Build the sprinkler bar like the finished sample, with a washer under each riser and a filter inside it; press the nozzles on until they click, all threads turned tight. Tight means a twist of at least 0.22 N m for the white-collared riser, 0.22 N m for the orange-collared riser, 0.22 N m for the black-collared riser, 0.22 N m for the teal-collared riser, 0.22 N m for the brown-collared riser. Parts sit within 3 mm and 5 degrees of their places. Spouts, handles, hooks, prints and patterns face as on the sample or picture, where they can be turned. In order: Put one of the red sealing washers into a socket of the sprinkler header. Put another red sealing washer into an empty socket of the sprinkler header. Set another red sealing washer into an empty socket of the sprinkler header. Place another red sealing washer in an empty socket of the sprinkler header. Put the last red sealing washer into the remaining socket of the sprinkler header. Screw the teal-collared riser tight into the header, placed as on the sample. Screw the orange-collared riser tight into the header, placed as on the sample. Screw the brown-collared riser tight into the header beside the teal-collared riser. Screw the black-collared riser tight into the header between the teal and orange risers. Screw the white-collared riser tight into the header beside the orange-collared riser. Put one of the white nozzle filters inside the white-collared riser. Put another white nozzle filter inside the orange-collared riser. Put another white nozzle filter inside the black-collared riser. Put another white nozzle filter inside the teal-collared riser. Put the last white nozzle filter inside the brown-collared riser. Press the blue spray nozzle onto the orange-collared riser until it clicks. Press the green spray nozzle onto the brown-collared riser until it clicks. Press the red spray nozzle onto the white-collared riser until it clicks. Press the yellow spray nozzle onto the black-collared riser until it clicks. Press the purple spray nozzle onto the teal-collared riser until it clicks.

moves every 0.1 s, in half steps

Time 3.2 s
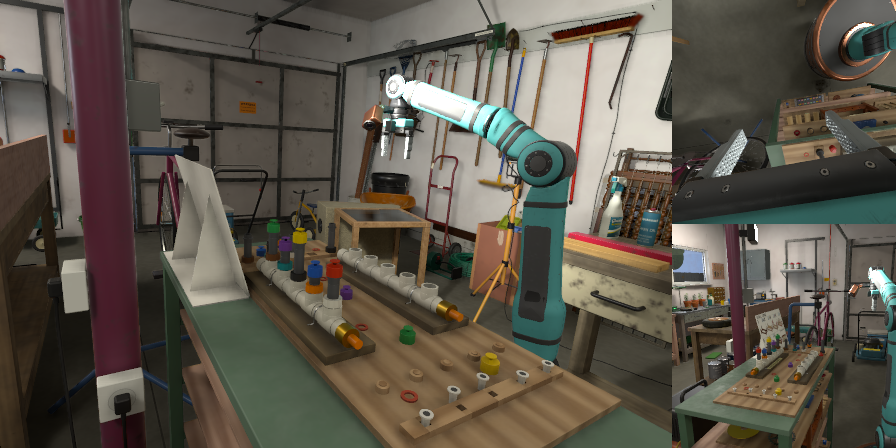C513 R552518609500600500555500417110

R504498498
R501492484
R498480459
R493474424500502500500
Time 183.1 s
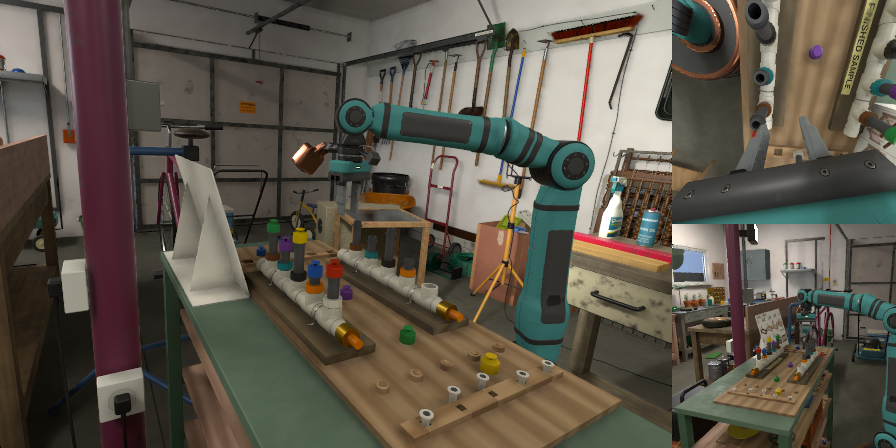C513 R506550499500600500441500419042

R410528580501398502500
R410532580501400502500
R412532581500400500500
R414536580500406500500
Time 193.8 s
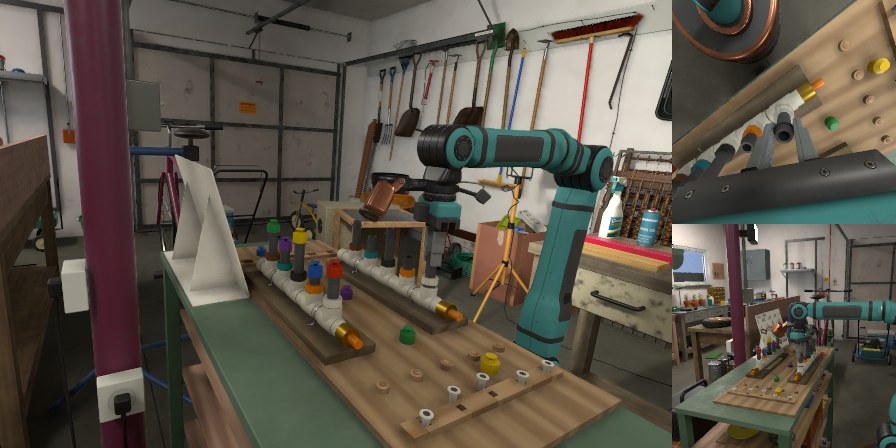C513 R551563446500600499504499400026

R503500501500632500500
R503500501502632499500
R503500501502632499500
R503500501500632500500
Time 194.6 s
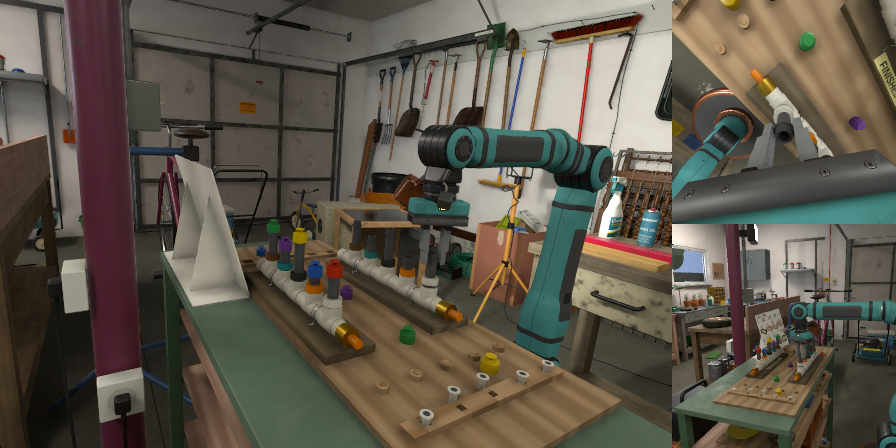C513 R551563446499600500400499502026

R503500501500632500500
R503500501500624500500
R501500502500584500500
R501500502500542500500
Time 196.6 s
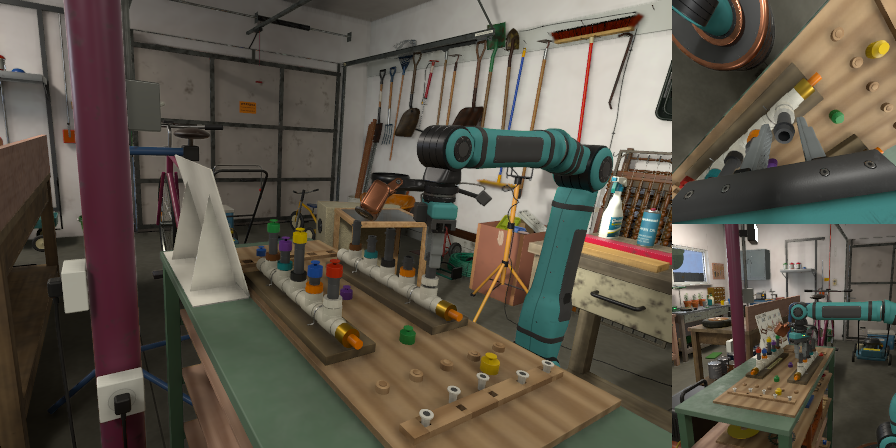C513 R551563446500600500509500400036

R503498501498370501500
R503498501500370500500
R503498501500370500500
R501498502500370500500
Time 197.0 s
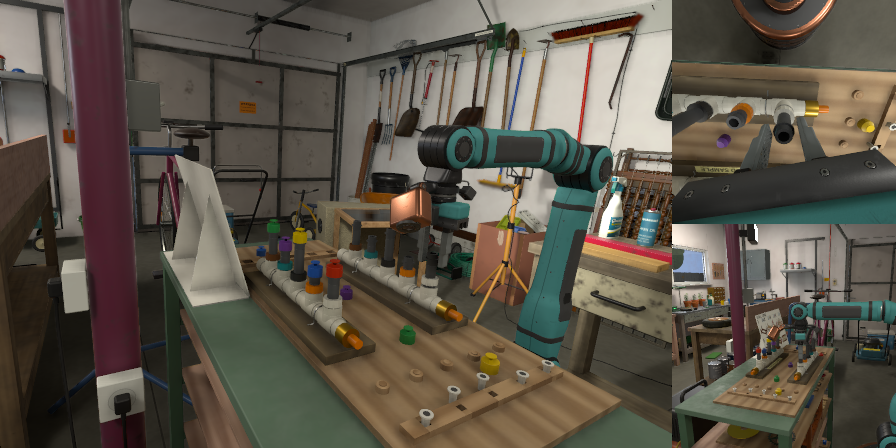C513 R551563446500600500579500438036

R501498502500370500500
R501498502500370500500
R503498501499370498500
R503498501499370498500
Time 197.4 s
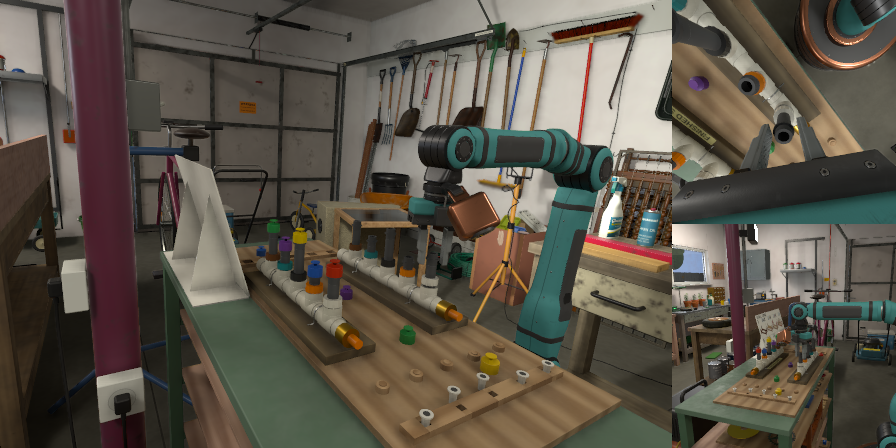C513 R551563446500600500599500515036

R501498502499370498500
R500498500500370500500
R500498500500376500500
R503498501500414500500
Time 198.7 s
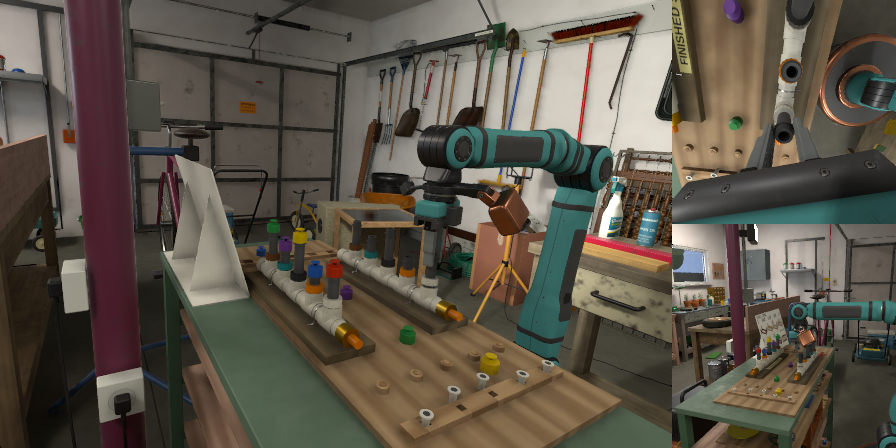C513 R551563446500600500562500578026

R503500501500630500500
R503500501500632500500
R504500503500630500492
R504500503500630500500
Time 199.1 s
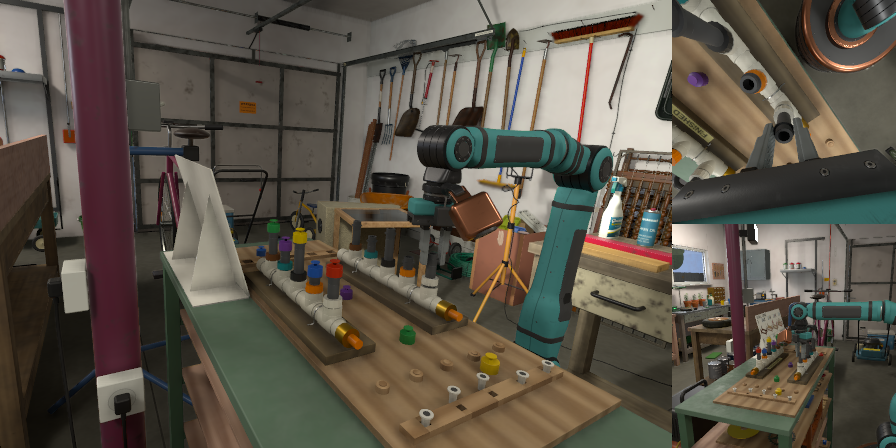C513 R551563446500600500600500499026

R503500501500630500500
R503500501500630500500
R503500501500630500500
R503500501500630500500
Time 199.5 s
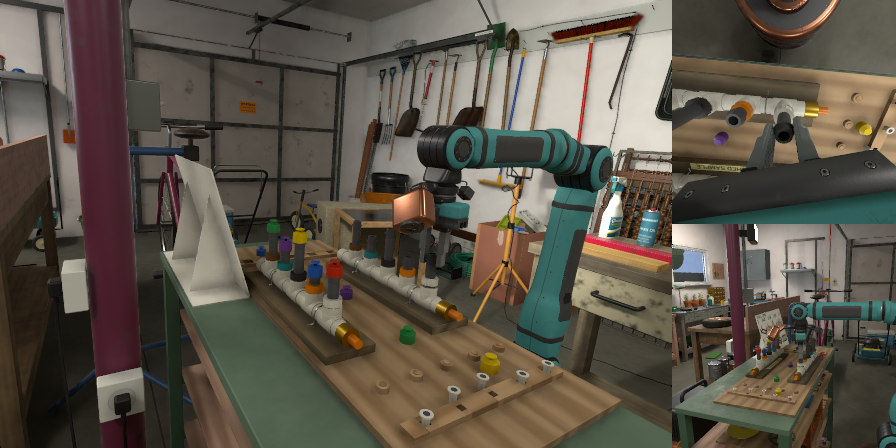C513 R551563446500600500568500427026

R503500501500630500500
R503500501500630500500
R503500501500630500500
R503500501500632500500
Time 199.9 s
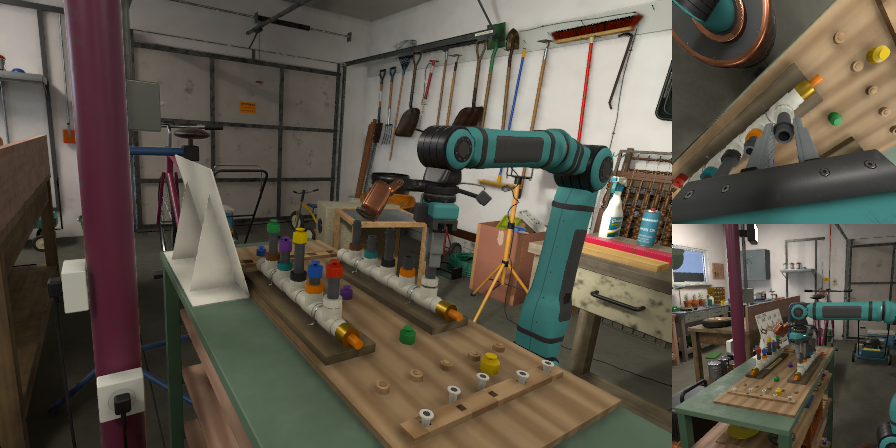C513 R551563446500600500493500400026

R503500501500632500500
R503500501500630500500
R503500501500630500500
R503500501500630500500
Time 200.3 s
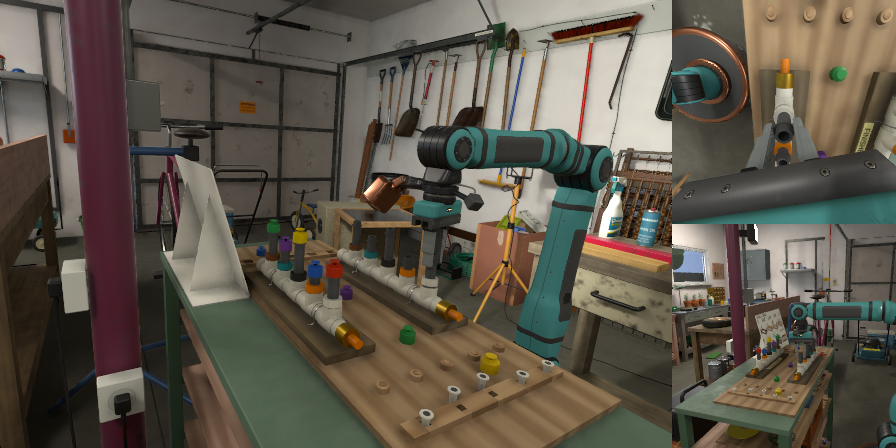C513 R551563446500600500423500437026

R503500501500630500500
R503500501500630500500
R503500501500630500500
R503500501500630500500
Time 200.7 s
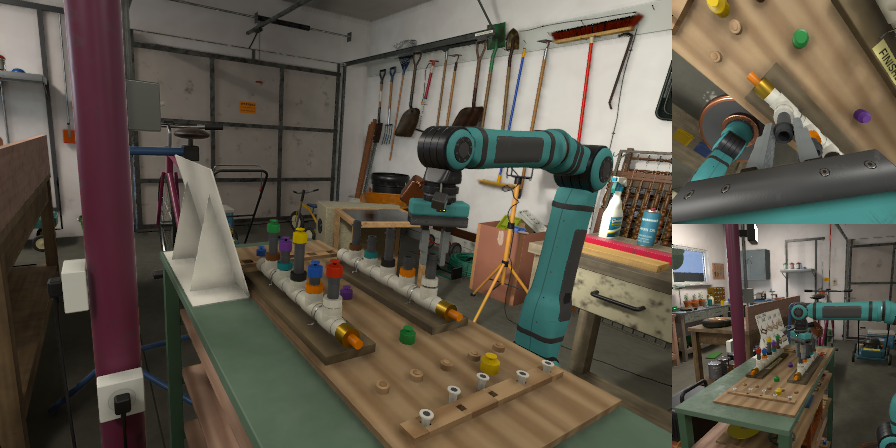C513 R551564446500600500401500513026

R503500501500622500500
R503500501500586500500
hold
hold
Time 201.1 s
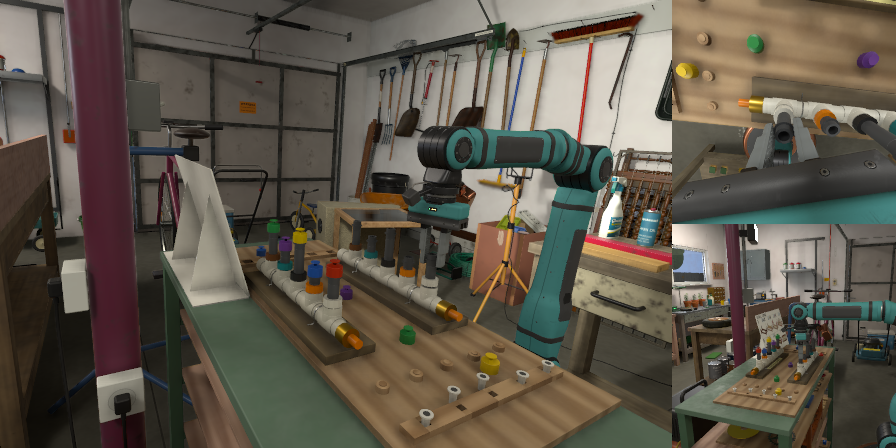C513 R551564446500600500424500565026

hold
R503500501500500500500
hold
R503500501500492500510
R503498501500454500509
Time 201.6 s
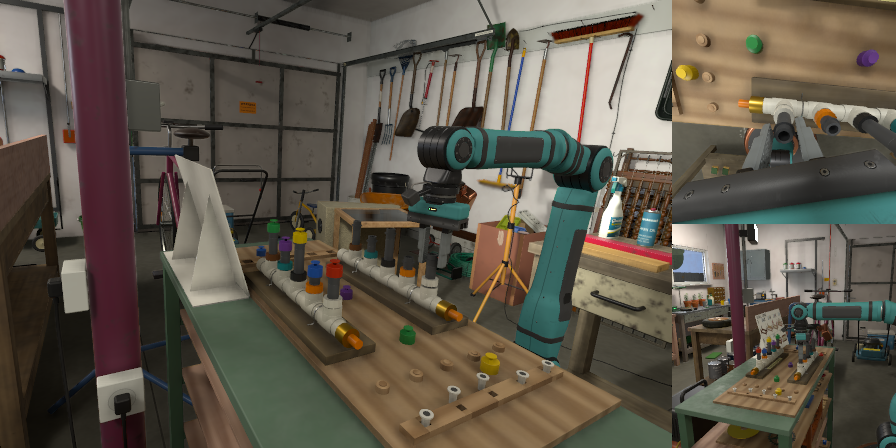C513 R551564446500600500423500563036

R503498501500410500500
R501498502500382500500
R501498502500372500500
R501498502500370500500
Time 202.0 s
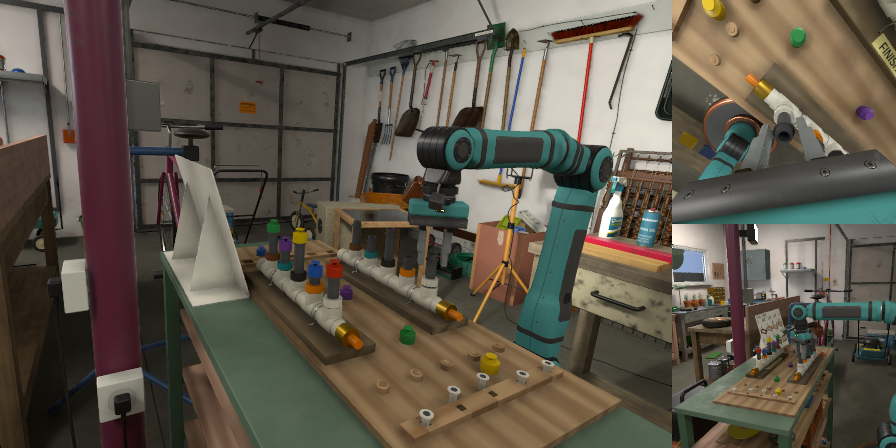C513 R551564446501600500400501497035

R503496501501370502500
R503496501501370502500
R503498501499370503500
R501498502498370501500
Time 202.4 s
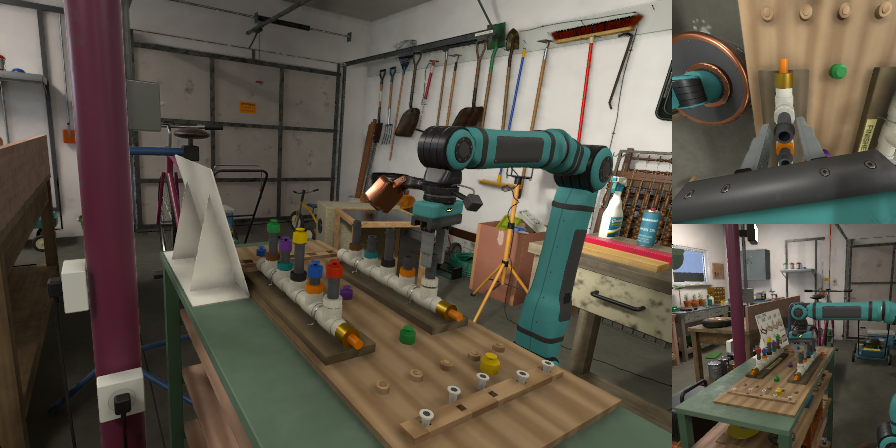C513 R551564446500600500433500425035

R501498502500370500500
R503498501500370500500
R503498501500370500500
R503498501498370501500
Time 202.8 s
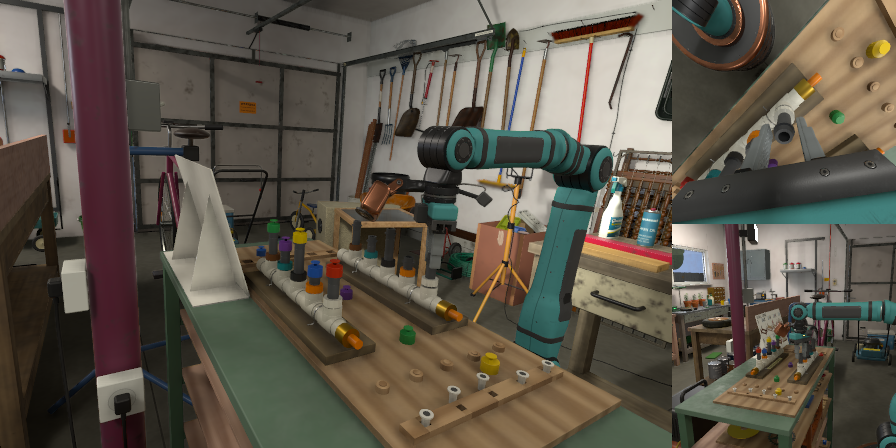C513 R551564446500600501509501400035

R501498502498370501500
R501498502500370500500
R501498502500370500500
R503498501500370500500
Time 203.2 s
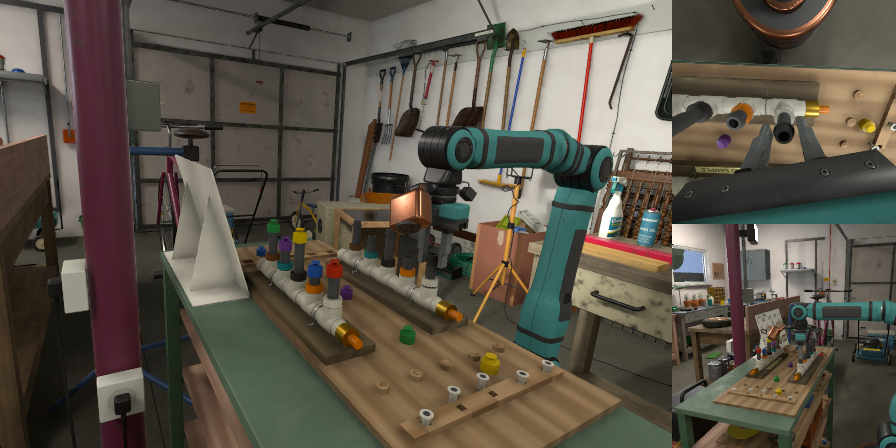C513 R551564446500600500579501438035

R503498501499370498500
R503498501499368498500
R501498502499370498500
R501498502500370500500
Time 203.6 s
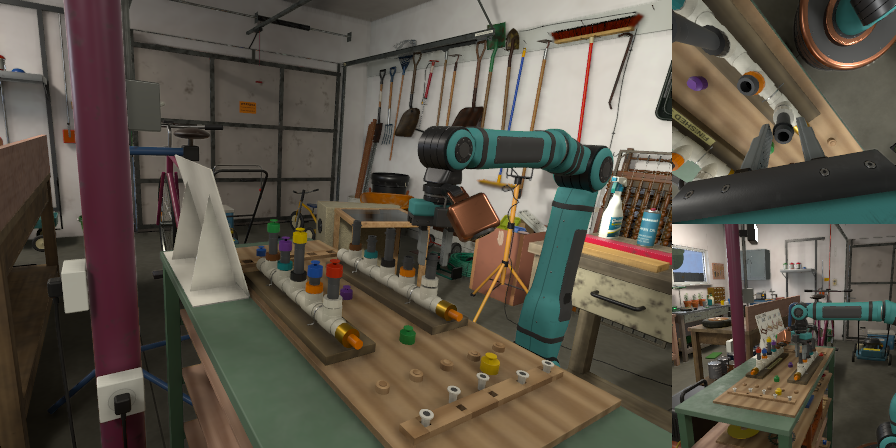C513 R551564446500600500599500515035

R501498502500370500500
R500498500500370500500
R502498499500378500500
R503498501500414500500
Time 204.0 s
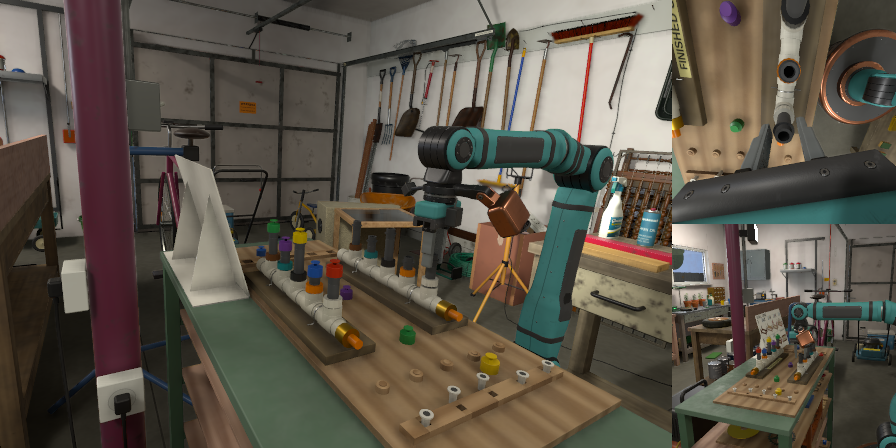C513 R551564446499600500559501580035

hold
hold
hold
hold
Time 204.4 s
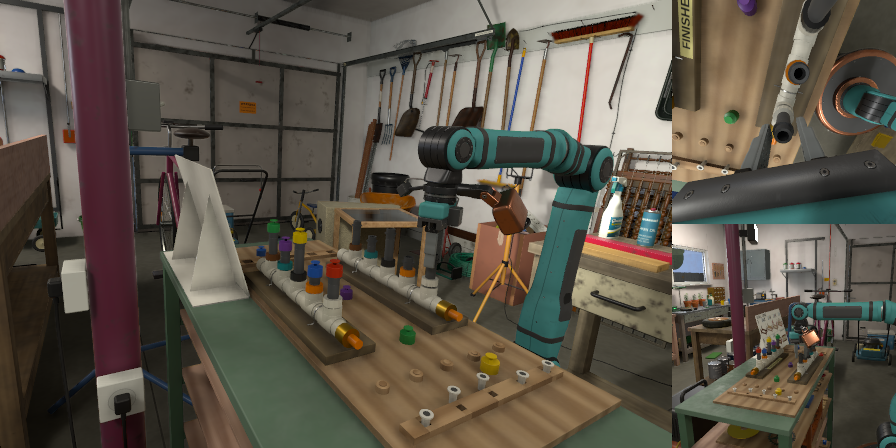C513 R551564446500600500550501586035

R501498502500546500485
R501498502500590500500
R500498500500622500500
R503498501500630500500
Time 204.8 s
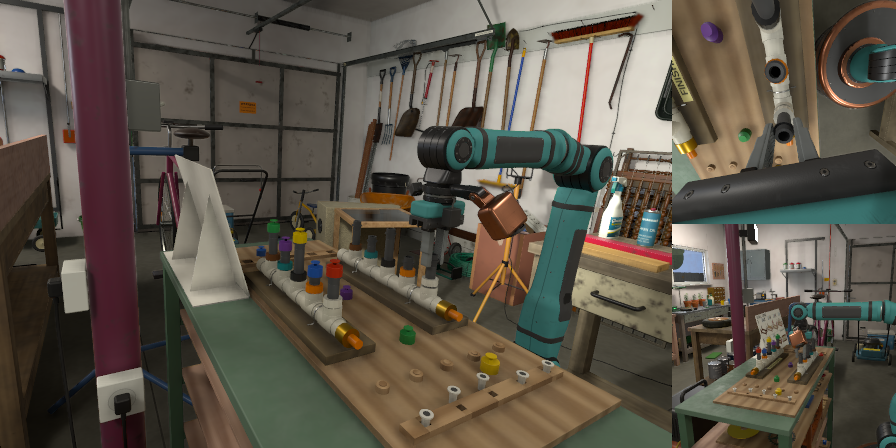C513 R551564446500600500588500548026

R503498501500632500500
R503500501500630500492
R503500501500630500500
R503500501500630500500
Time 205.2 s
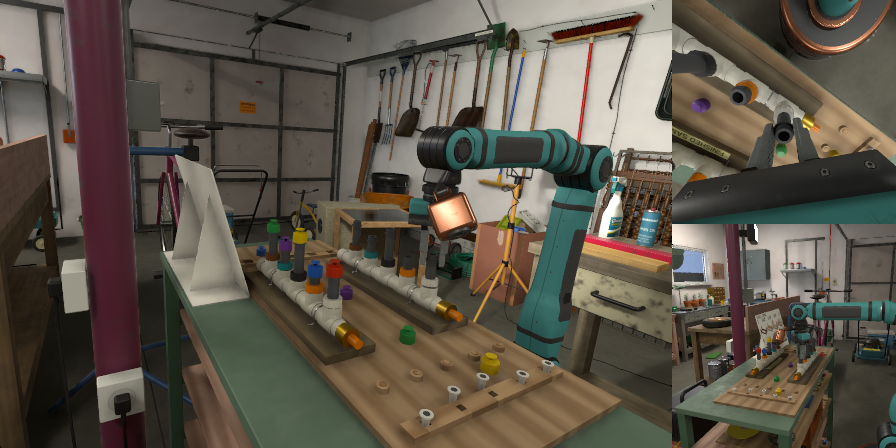C513 R551564446500600500595500469026

R503500501500630500500
R503500501500630500500
R503500501500630500500
R503500501501630502500
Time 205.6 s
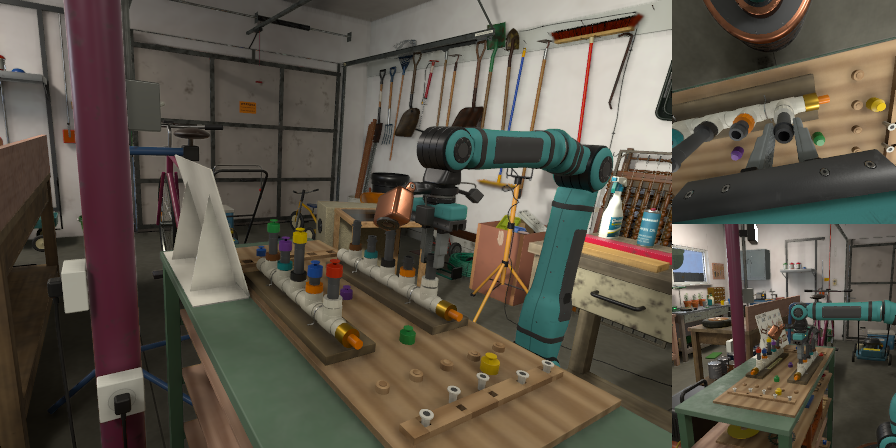C513 R551564446500600500543500410026

R503500501501630502500
R503500501500630500500
R503500501500630500500
R503500501500630500500
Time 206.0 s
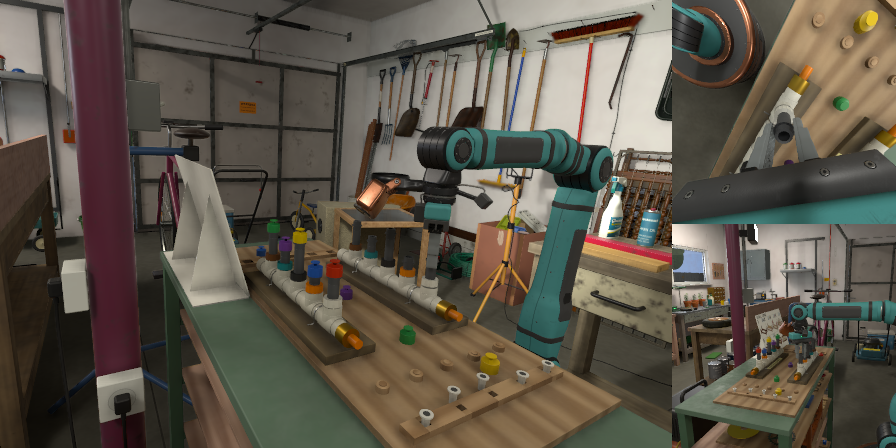C513 R551564446500600500464500407026

R503500501500632500500
R503500501500632500500
R503500501500630500500
R503500501500630500500
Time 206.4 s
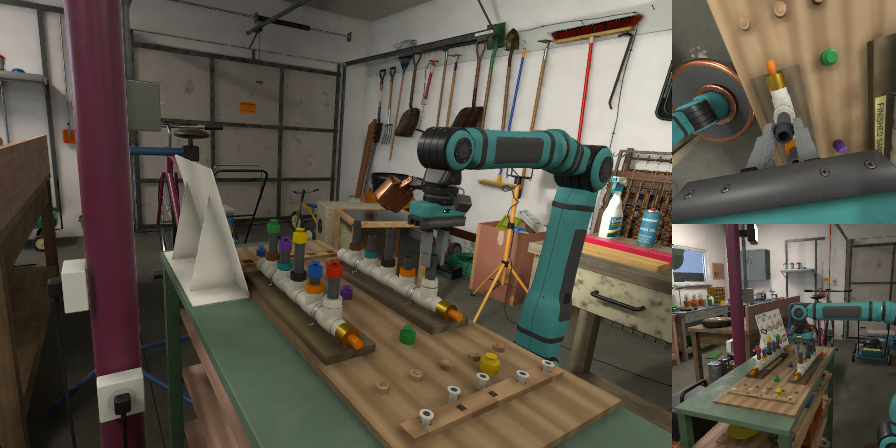C513 R551564446500600500407500463026

R503500501500630500500
R503500501500630500500
R503500501500630500500
R503498501500622500500
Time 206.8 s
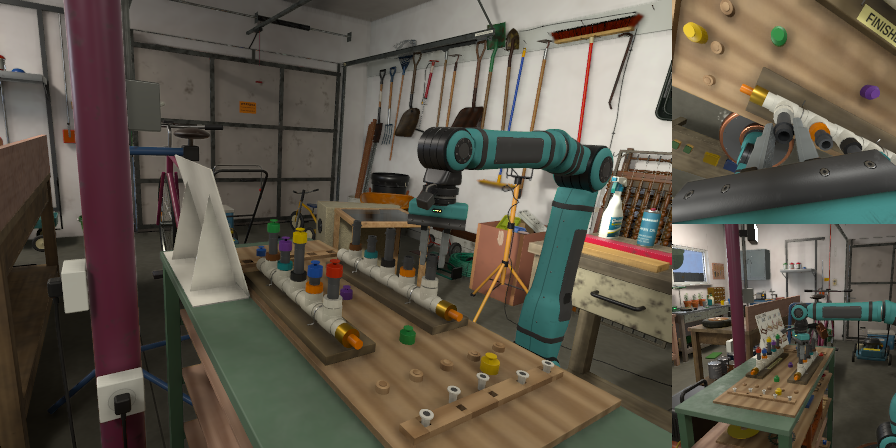C513 R551564446500600500406500533026

R503498501500586500500
hold
hold
hold
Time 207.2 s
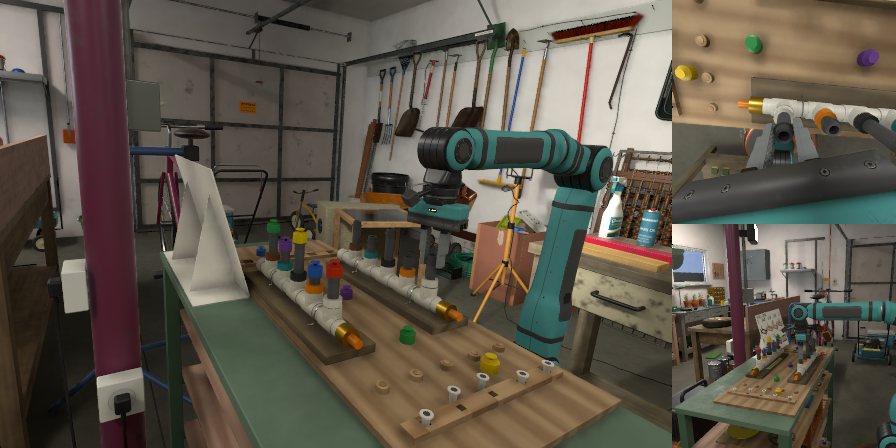C513 R551564446500600500424500565026

hold
R503498501500456500510
R503498501500410500500
R501498502500378500500
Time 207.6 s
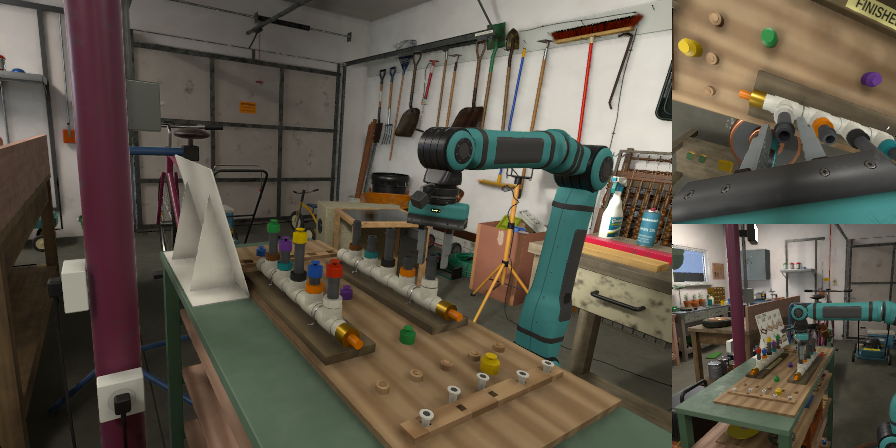C513 R551564446500600500407500537036

R501498502500370500500
R501498502500370500500
R503498501500370500500
R503498501501370502500
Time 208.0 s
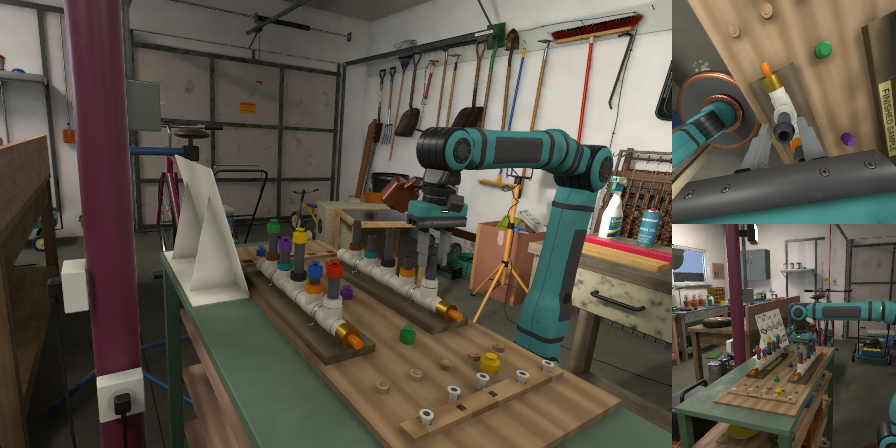C513 R551564446501600500409501458036

R503498501501370502500
R501498502498370501500
R501498502498370501500
R501498502498370501500
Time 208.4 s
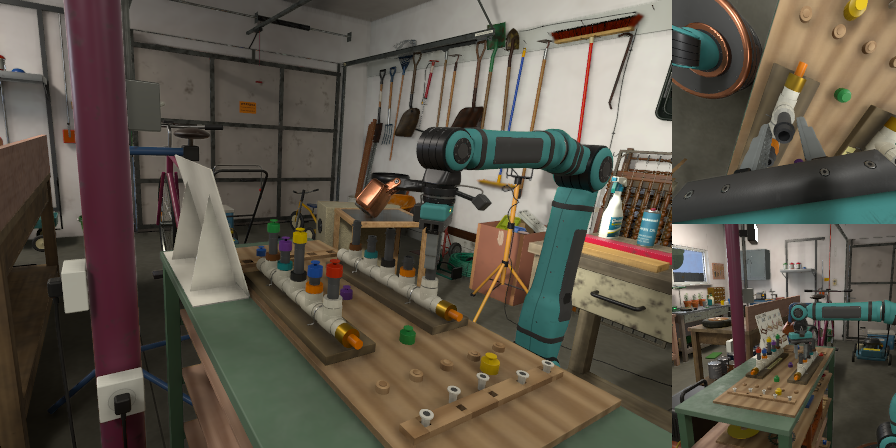C513 R551564446500600500469500405036

R503496501500370500500
R503498501500370500500
R502498499500370500500
R501498502498370501500
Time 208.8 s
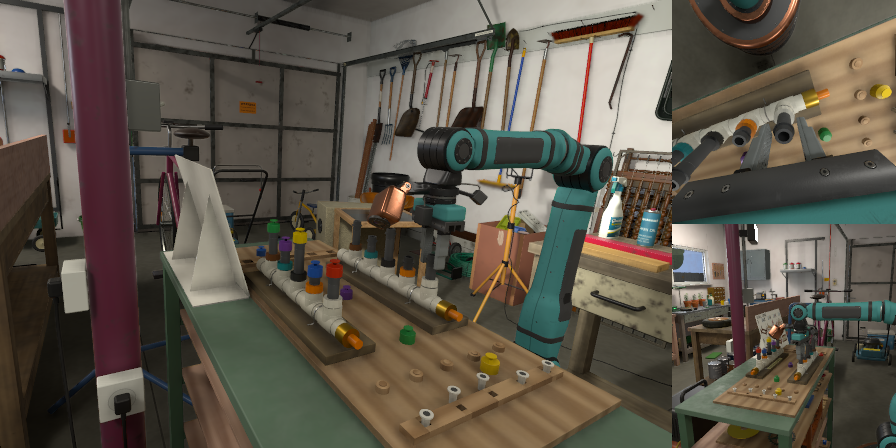C513 R551564446500600501548501412036

R501498502498370501500
R501498502499370498500
R503498501499370498500
R503498501500370500500
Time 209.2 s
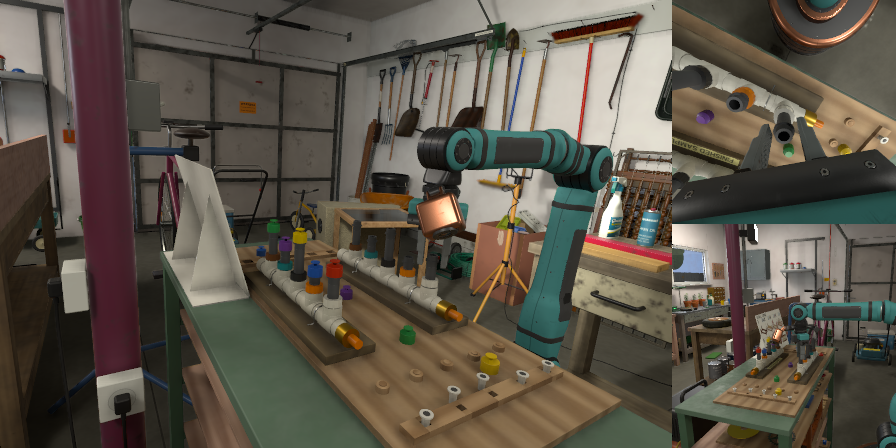C513 R551564446500600500597500475036

R503498501500370500500
R501498502500370500500
R500498500499370498500
R501498502499370498500
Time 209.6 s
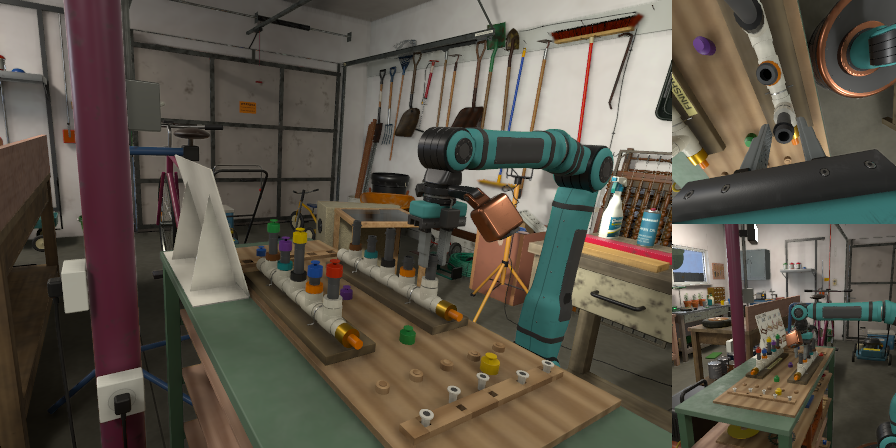C513 R551564446500600500585500553036

R503498501500378500500
R503498501500416500500
R503498501502458499500
hold
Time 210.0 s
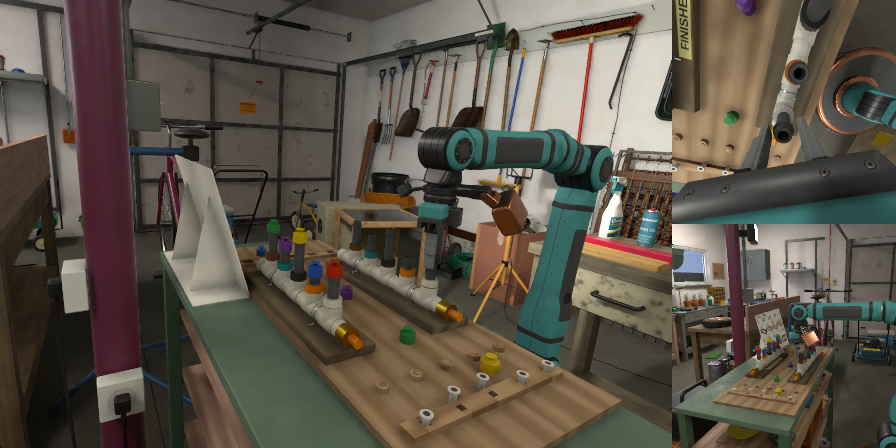C513 R551564446500600500551500586036

hold
hold
R501498502500546500464
R501500502500592500500
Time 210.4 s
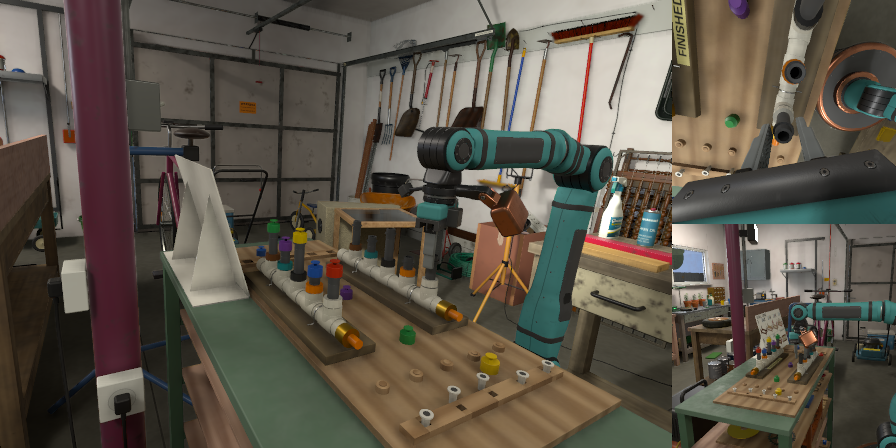C513 R551564446500600500563500578026

R500500500500622500500
R503502501499630503500
R503502501499632503500
R501504502499632503500
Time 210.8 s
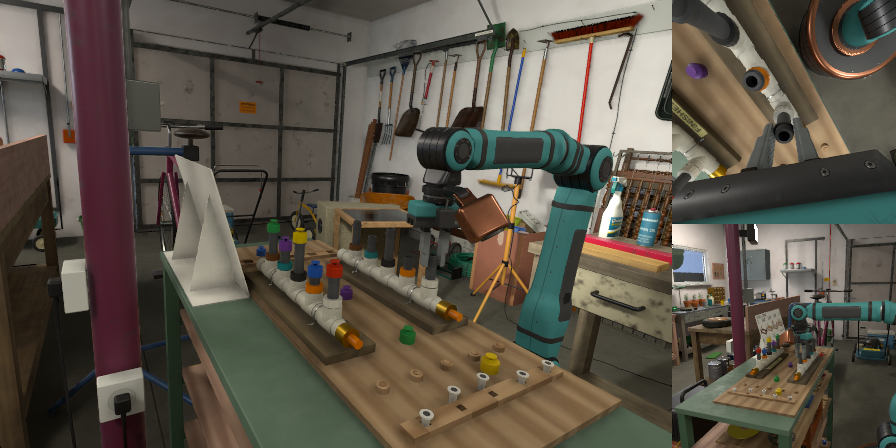C513 R551564446501600500600499509025

R501504502499630503500
R501506502501630502500
R501506502501630502500
R503506501501632502500
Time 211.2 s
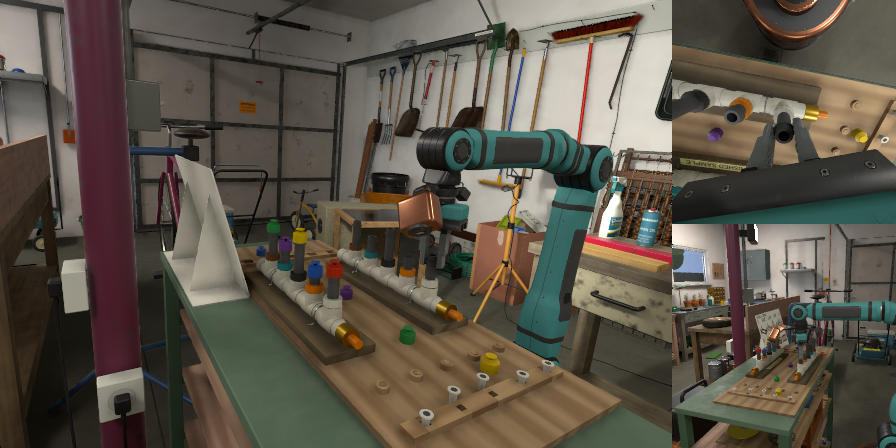C513 R551564446501600500575499433025

R503506501501632502500
R503506501501630502500
R501506502501630502500
R501506502501630502500
